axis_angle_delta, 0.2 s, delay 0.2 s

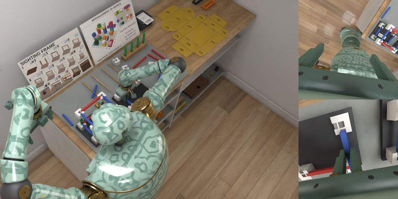R 260 -437 90, 0 0 -100, 28 96 0, 11. L 325 123 556, 0 0 -100, 0 -100 0, 110. Base. Camera -213 461 1612, 19 -53 -83, -89 -45 9

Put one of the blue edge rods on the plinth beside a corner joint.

right position: 0.0 0.0 -1.4; rotation: 0.11 0.27 0.96 0.5; gripper: 0.0
left position: 0.0 0.0 0.0
base: 0.0 0.0 0.0
